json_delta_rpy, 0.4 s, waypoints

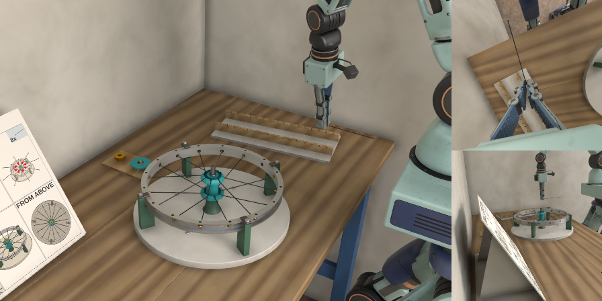R 358 -202 134, -6 -14 -99, 8 99 -14, 5. Base. Camera -19 967 752, 42 -75 -51, -86 -51 3

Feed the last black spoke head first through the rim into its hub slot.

{"arm": {"position": {"x": 4.2, "y": 11.2, "z": 16.5}, "rotation": {"roll": -3.7, "pitch": -7.0, "yaw": -39.1}, "grip": 0.00}, "base": {"forward": 0.1, "left": 0.0, "turn_left": 0.0}}
